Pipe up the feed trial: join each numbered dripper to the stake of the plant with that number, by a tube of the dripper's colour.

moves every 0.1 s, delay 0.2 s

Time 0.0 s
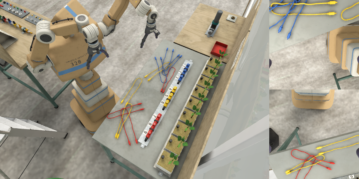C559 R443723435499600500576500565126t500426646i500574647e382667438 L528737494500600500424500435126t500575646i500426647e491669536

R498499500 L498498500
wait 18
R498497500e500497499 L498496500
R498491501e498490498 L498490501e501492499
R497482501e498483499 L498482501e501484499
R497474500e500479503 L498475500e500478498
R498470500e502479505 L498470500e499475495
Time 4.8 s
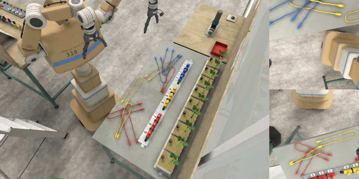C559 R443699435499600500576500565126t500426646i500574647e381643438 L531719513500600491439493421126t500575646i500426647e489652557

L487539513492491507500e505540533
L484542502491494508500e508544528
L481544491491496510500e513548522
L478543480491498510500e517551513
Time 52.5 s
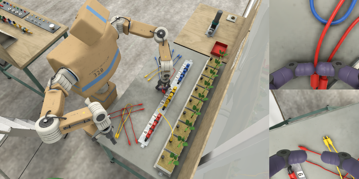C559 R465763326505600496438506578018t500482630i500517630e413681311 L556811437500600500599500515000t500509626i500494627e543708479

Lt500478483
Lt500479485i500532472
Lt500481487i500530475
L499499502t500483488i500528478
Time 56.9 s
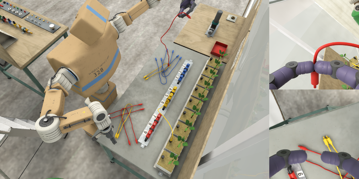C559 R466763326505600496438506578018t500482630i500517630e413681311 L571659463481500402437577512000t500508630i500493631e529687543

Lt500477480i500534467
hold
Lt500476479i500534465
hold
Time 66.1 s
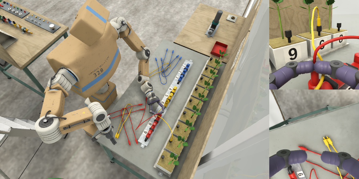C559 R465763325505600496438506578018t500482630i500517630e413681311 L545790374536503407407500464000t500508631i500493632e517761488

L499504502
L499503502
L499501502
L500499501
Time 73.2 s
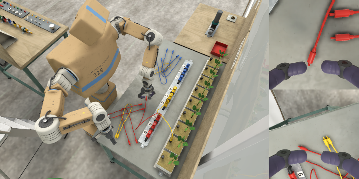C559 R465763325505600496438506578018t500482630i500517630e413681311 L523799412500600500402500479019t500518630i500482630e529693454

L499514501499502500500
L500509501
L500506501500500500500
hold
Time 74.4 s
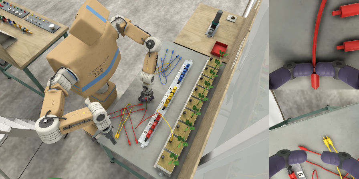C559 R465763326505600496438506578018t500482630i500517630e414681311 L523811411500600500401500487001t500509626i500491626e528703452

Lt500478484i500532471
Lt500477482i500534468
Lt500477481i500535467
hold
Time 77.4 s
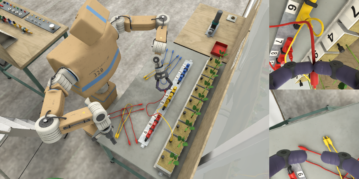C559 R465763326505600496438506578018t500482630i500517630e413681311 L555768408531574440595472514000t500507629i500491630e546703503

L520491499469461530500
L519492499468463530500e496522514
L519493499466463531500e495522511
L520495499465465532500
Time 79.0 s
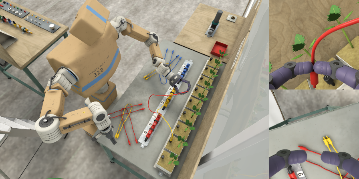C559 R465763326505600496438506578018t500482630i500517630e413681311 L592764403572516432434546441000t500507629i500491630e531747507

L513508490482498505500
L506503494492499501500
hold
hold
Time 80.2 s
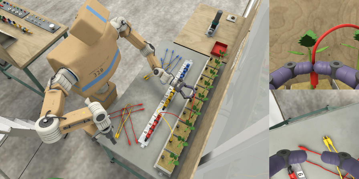C559 R465763326505600496438506578018t500482630i500517630e413681311 L602769398576499435435500424000t500507629i500491630e524756493

L500506501
L501503500
L501502500
L501502500t500475476i500537461
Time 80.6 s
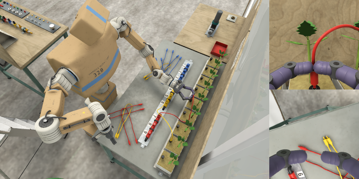C559 R465763326505600496438506578018t500482630i500517630e413681311 L601773399576499435435500424000t500507629i500491630e522757491

L500503500
L499504501
L498507502
L498512502
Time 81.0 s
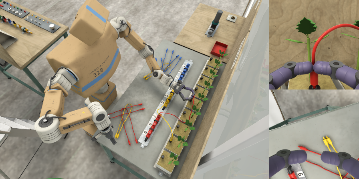C559 R465763326505600496438506578018t500482630i500517630e413681311 L602774398576498435435500424000t500507629i500491630e522757490

L498517502
L498521503
L498519503
L499516503
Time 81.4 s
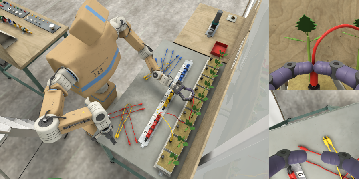C559 R465763326505600496438506578018t500482630i500517630e414681311 L602776398576497435435500424000t500507629i500491630e521758488

L499511502
L499505502
L500501501
L500498501e504497502
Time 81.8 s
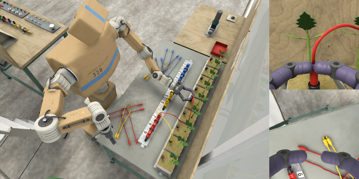C559 R465763326505600496438506578018t500482630i500517630e414681311 L601776398576497435435500424000t500507629i500491630e520758488

L499497501
hold
hold
L499501502
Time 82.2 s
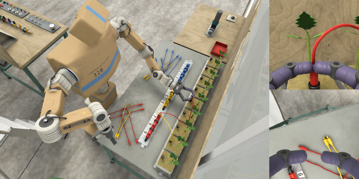C559 R466763325505600496438506578018t500482630i500517630e414681311 L602776398576499435435500424000t500507629i500491630e522758490

L499505502
L499506502
L499505502
L500502501
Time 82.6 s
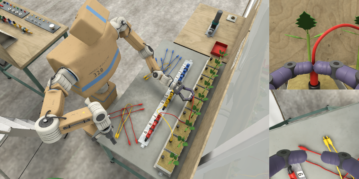C559 R465763326505600496438506578018t500482630i500517630e413681311 L602776398576498435435500424000t500507629i500491630e521758489

L500499501
hold
hold
hold
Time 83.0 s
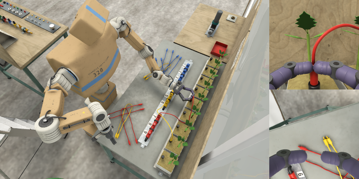C559 R465763326505600496438506578018t500482630i500517630e414681311 L601776398576499435435500424000t500507629i500491630e521758489

R499501503500506500500e503498501 Lt500475477i500537463
R501503505501514500500e505494503 L499500501t500482484i500530474
R502508508502527499500e508491505 Lt500497496i500511492
R503512510502538499500e512497504 L498500502t500509501i500494499
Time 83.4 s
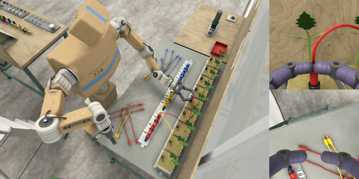C559 R465763326505600496440506580018t500482630i500517630e414681311 L602776398576499435435500424000t500507629i500491630e522758490

R504515512503547499500e515505502 L493499507500501501500t500511501i500491500
R504516513503551499500e515510500 L488495513501501502500t500511501i500489501
R504515514503554499500e515510500 L484484526504504504500t500505500i500491501
R504515514503553499500 L482472537506507505500t500501500i500498501
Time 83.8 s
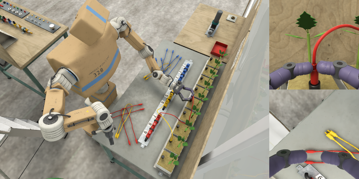C559 R467768329504600497484504599018t500482630i500517630e418679313 L601776399576499435435500424009t500514630i500489629e522758491

R505515514503554500500 L481463546508511507500t500498500
R505515514502554500500 L480459547510514508500i500502500e519451574
R504514513502553500500 L476460546514518507500e515439569
R504514512502553500500 L470466545519520503500e508434559
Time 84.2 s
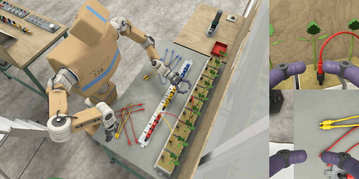C559 R469774334503600498548501588018t500482630i500517630e424684313 L595769410571508430430500428021t500519630i500481631e526752515

R504514512501553500500 L469477540526523492500
R503517512501553500500 L472487536531527481500
R503524511501548500500e514518503 L477496529532530473500
R503530509501542500500e513521503 L481499525530532468500
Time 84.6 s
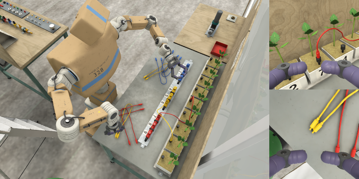C559 R471781339500600499595500531018t500482630i500517630e430689314 L584755428552528420415510448018t500517630i500483631e529727540

R501528506501527499500e509519502 L483502521528534466500
R499521503500513499500e506516502 L484503520527535465500
R499509500 L485501518525535466500
R498503500 L485504517525535467500
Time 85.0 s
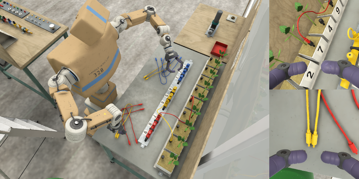C559 R472792343499600500595501468018t500482630i500517630e435697315 L575755439534547419418557499018t500517630i500483631e527716547

L486502516525536468500
L486503516526537469500
L486502515525538471500
L485502515525540472500
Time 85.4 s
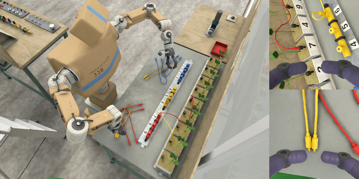C559 R473796344500600500593500463018t500482630i500517630e436699316 L568758448520565427473576560018t500517630i500483631e528712548

L485503515525542474500
L485503514526544476500e517483477
L485503514526545479500e517474476
L486502514525545481500e514468475
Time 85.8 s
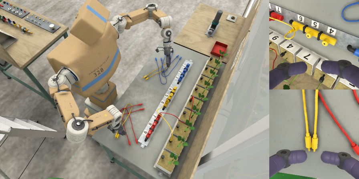C559 R473796344500600500593500463018t500482630i500517630e436699316 L562760455513581443539548578018t500517630i500483631e532709543

L486503514525546484500e513467472
L486502513525547487500e511460469
L487503513524546491500e508460467
L488502512522542494500e505462467
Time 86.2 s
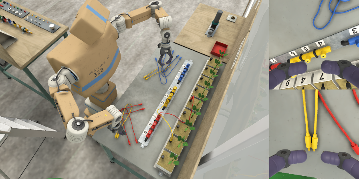C559 R473795344500600500593500463018t500482630i500517630e436699316 L557762461509594468589507545018t500517630i500483631e537698534

L491502509516530497500e502471473
L493500506510519499500e500479480
L496499504505509500500
hold
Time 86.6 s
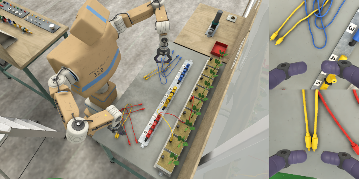C559 R472796344500600500593500463018t500482630i500517630e436699316 L553764466507599493599492489018t500517630i500483631e539683522

hold
R499499500
hold
hold
L498499499
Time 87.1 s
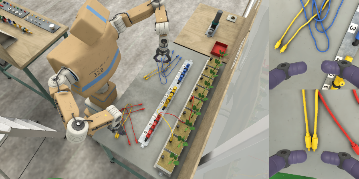C559 R472796344500600500593500463018t500482630i500517630e436699316 L552764467507600497598493481018t500517630i500483631e539680520

R498499499 L497500498
hold
hold
hold
R499500501500501500500
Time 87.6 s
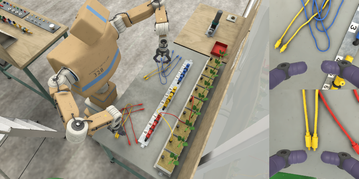C559 R472796343500600500593500463018t500482630i500517630e435699315 L552764467507600497598493481018t500517630i500483631e539681520

R502504504500504500500
R505510508500509500500
R508520514500515500500
R510528517500518499500
R508528513500515499500
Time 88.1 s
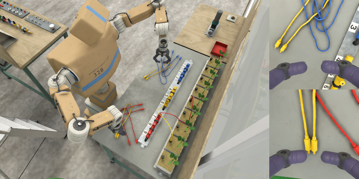C559 R473798345500600500590500457018t500482630i500517630e437701316 L551764467507600497598493481018t500517630i500483631e539681520

R504520506500508499500
R500513502
R499508501
hold
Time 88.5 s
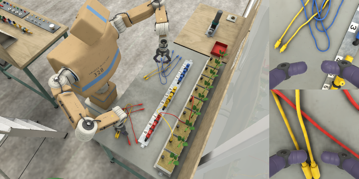C559 R477809350500600500580500440018t500482630i500517630e443710320 L552764467507600497598493481018t500517630i500483631e539681520

R499501500
R499500500500500500500
hold
hold
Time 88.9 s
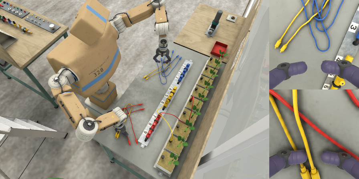C559 R477811350500600500580500440018t500483629i500517630e443711320 L551764467507600497598493481018t500517630i500483631e539681520

R499500500
Rt500499502
Rt500503501i500495500
Rt500504501
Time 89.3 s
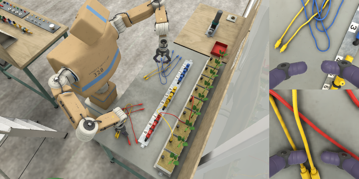C559 R477811350500600500580500440018t500483629i500517630e443711320 L551764467507600497598493481018t500517630i500483631e539681520

Ri500495500
Rt500503501i500495500
Rt500503501i500495500
Rt500503500i500495500
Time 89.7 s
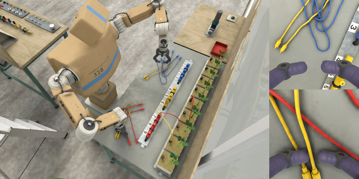C559 R477811350500600500580500440010t500486629i500512631e443711320 L551764467507600497598493481018t500517630i500483631e539681520

Rt500504500i500495500
Rt500504500i500495500
Rt500499501i500495500
Rt500498500i500494499
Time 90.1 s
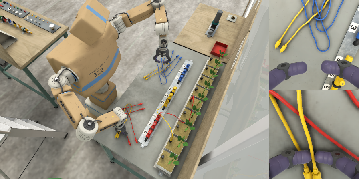C559 R477811350500600500580500440003t500488630i500508631e443711320 L551764467507600497598493481018t500517630i500483631e539681520

Rt500506497i500491494
Rt500517489i500477481
Rt500526480i500468465
Rt500527478i500466461
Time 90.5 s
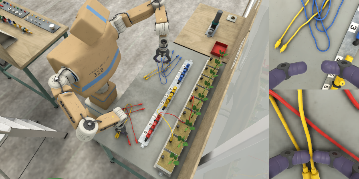C559 R477811350500600500580500440001t500487630i500505631e443711320 L552764467506600497598493481018t500517630i500483631e539681520

R499499499t500523482i500468465
R499497500
R501491501500498500500i500467466
R504482503500495500500
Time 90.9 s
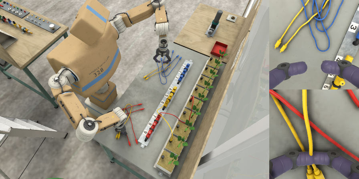C559 R477811350500600500580500440000t500494626i500503628e443711320 L552764467507600497598493481018t500517630i500483631e539681520

R507486504500493500500
R509504505500493500500e510502508
R507514504500494500500e511506509
R503510502e507505506
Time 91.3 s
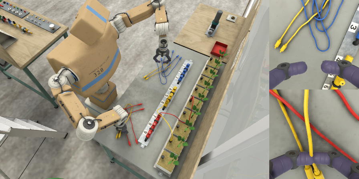C559 R479806351500600500583500445000t500494627i500503628e444708321 L551764467507600497598493481018t500517630i500483631e539681520

hold
R498499500t500522482
hold
Ri500466466
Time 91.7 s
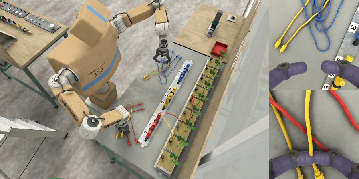C559 R481810352499600500586500449000t500494627i500503628e447710323 L552764467506600497598493481018t500517630i500483631e539680520

Rt500515489i500474478
R499498500t500501498i500494494
Rt500490503i500511502
Rt500489503i500515502
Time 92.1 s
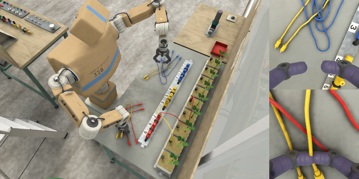C559 R481811352500600500586500449000t500493627i500503628e447710323 L552764467507600497598493481018t500517630i500483631e539680520

Rt500490503i500516503
R499498500t500496502i500508502
R499494500
R499489500t500501500i500499500
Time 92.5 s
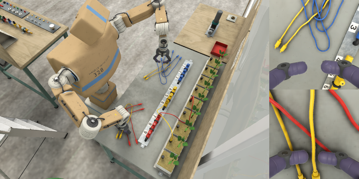C559 R481810352500600500586500449016t500483630i500515630e447710323 L551764467507600497598493481018t500517630i500483631e539680520

R498482501i500499500
R498477501
R499478500
R499483499
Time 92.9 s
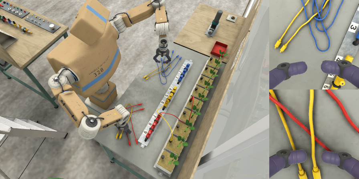C559 R481807352500600500586500449019t500482630i500517631e446708322 L552764467507600497598493481018t500517630i500483631e539680520

R499490500
hold
hold
hold
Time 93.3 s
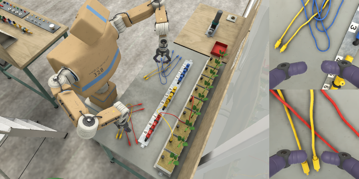C559 R481800352500600500586500449018t500482630i500517631e445704322 L551764467507600497598493481018t500517630i500483631e539680520

R497502495500501500500
R495506490500502500500
R493514485500504499500
R493520483500504499500
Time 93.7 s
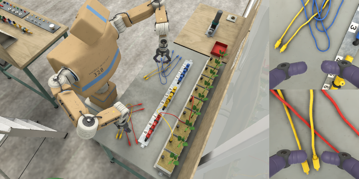C559 R481800351500600500586500448018t500482630i500517631e445704321 L552764467507600497598493481018t500517630i500483631e539680520

R494520487500503500500
R496515493
R498511498
R499507500
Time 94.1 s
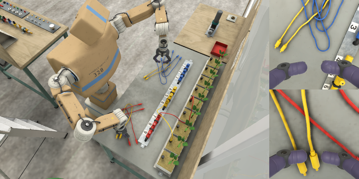C559 R479808345500600500583500445018t500482630i500517631e442708319 L551764467507600497598493481018t500517630i500483631e539680520

R499503501
hold
hold
R499500500
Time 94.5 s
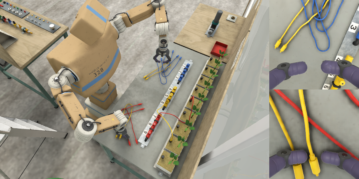C559 R478811345500600500583500445018t500483630i500517631e442711319 L551764467507600496598493481018t500517630i500483631e539680520

hold
hold
hold
Rt500499501
hold
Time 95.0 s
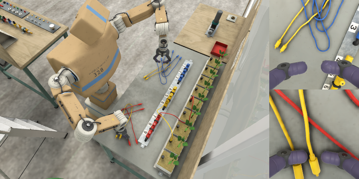C559 R478811345500600500583500445018t500483629i500517631e442711319 L551764467507600497598493481018t500517630i500483631e539680520

R499499500t500504501i500495500
R499498500
R499498500t500504500i500495500e502496501
R499498500t500504500i500495500
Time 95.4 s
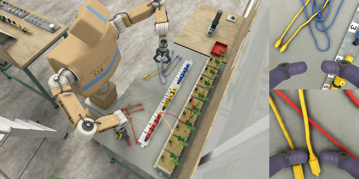C559 R478811345499600500583501445014t500484630i500515631e442711319 L551764467507600497598493481018t500517630i500483631e539680520

Ri500495500
Rt500503500i500495500
Rt500504497i500492496
Rt500512492i500482487
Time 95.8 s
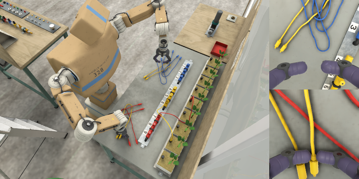C559 R478810345500600500583500444005t500488630i500510631e442709320 L552764467507600497598493481018t500517630i500483631e539680520

Rt500514491i500479485
hold
Ri500481487
hold
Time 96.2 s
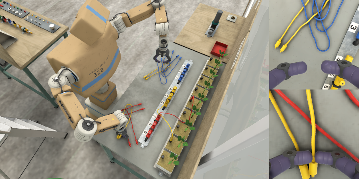C559 R479810345500600500583500444001t500490629i500507630e442710319 L552764467507600497598493481018t500517630i500483631e539680520

hold
hold
hold
R499497500
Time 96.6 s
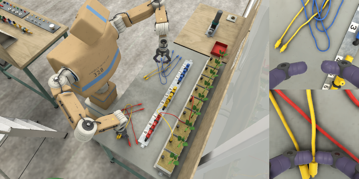C559 R478810345500600500583500444001t500490629i500508630e442710319 L551764467507600497598493481018t500517630i500483631e539680520

R499493500
R499486501500500499500
R501474504503496497500
R503459508508491494500
R506448513514484490500t500513492i500478485
